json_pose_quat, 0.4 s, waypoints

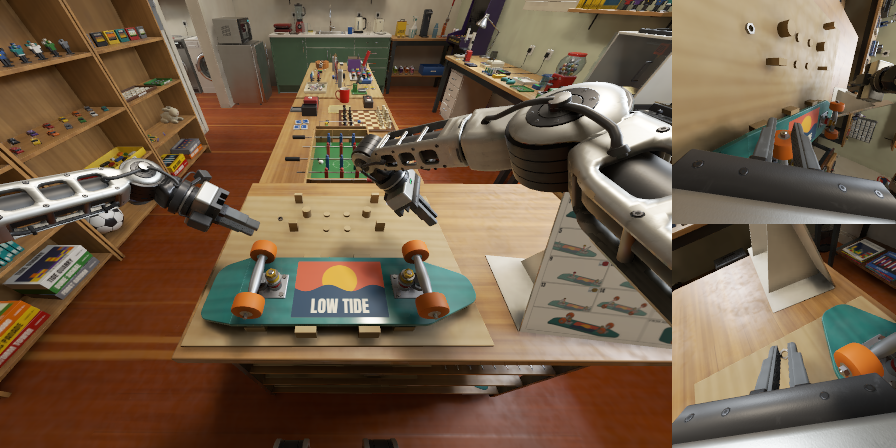R 502 -222 113, -23 -73 -64, -95 31 0, 12. L 474 192 109, 4 -77 -63, -19 -63 76, 22. Base. Head 0 45. Camera 121 0 473, 71 0 -71, 0 -100 0
{"right": {"position": [0.502, -0.222, 0.113], "rotation": [0.340, 0.533, -0.734, 0.249], "gripper": 0.012}, "left": {"position": [0.474, 0.192, 0.109], "rotation": [0.425, 0.900, -0.077, 0.056], "gripper": 0.022}, "base": [0.000, 0.000, 0.000], "head": [-0.002, 0.786]}

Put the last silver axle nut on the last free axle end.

{"right": {"position": [0.502, -0.223, 0.112], "rotation": [0.340, 0.533, -0.734, 0.248], "gripper": 0.000}, "left": {"position": [0.552, 0.177, 0.081], "rotation": [0.390, 0.808, -0.345, 0.275]}, "head": [-0.004, 0.784]}
